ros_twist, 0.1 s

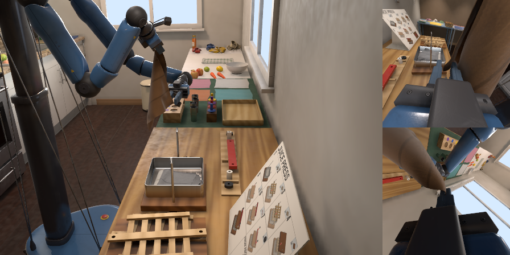R 494 -61 453, 25 72 -64, -50 67 56, 2. L 533 -72 236, -21 -97 -14, -98 21 0, 23. Base. Camera 662 -1465 709, -3 92 -40, 100 2 -3

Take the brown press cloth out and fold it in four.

right_twist: {linear: {x: 0.000, y: 0.000, z: 0.000}, angular: {x: 0.00, y: 0.00, z: 0.00}}
right_gripper: {position: 0.000}
left_twist: {linear: {x: 0.000, y: 0.000, z: 0.000}, angular: {x: 0.00, y: 0.00, z: 0.00}}
left_gripper: {position: 0.000}
cmd_vel: {linear: {x: 0.000, y: 0.000}, angular: {z: 0.00}}
